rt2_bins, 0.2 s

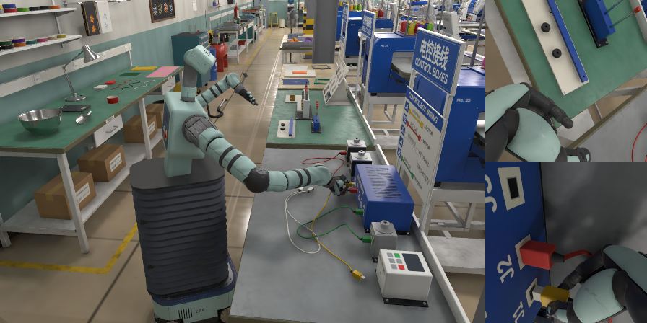R 661 -370 50, 93 37 -2, -3 1 -100, 3, tips 13 29 104, 13 51 105, 6 38 53. L 498 399 225, 27 -93 -25, -51 -36 78, 16, tips 13 -19 104, 13 -60 105, 5 -37 62. Base. Camera -133 -1586 815, 24 87 -42, 96 -28 -3

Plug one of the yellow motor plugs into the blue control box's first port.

0 131 127 128 128 128 128 255 128 128 128 128 128 128 128 128 128 128 128 128 128 128 128 203 128 128 128 128 128 128 128 128 128 128 128 128
